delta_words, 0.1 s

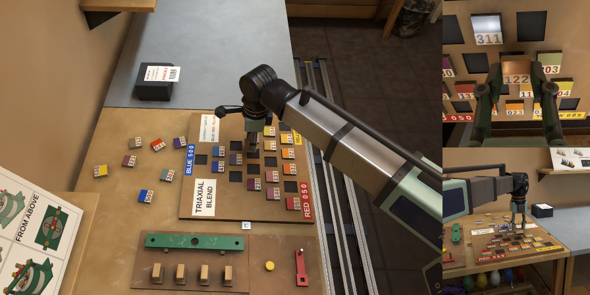R 90 778 612, 0 100 0, 3 0 100, 35. Base. Camera 842, 0 80 60, 100 0 0

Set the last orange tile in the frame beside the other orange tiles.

R right 48 down 7 near 30 close 9 B500500500
